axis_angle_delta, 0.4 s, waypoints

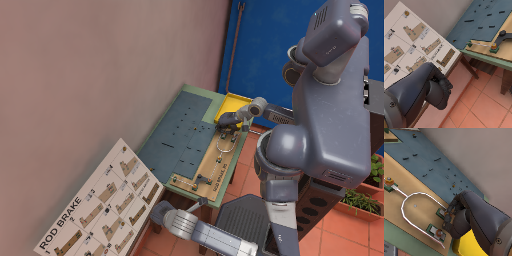R 311 -162 22, 4 0 -100, 99 10 4, 0, tips 18 35 106, 19 56 108, 6 44 69, -10 42 62, -21 41 56. L 361 338 66, -1 0 -100, -90 43 1, 0, tips 21 -44 80, 18 -47 124, 6 -44 74, -10 -40 66, -22 -39 60. Base. Camera 138 635 1005, 26 -59 -76, -92 -39 0

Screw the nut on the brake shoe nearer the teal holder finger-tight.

right position: 0.0 0.0 0.0; rotation: -0.94 0.25 -0.23 0.1; gripper: 0.4; thumb: -0.7 -0.1 0.0; index: 0.6 0.3 0.0; middle: 0.0 0.0 -0.1; ring: 0.0 0.0 0.0; little: 0.0 0.0 0.0
left position: 0.0 0.0 0.0; thumb: 0.0 0.0 0.0; index: 0.0 -0.1 0.0; middle: 0.0 0.0 0.0; ring: 0.0 0.0 0.0; little: 0.0 0.0 0.0
base: 0.0 0.0 0.0
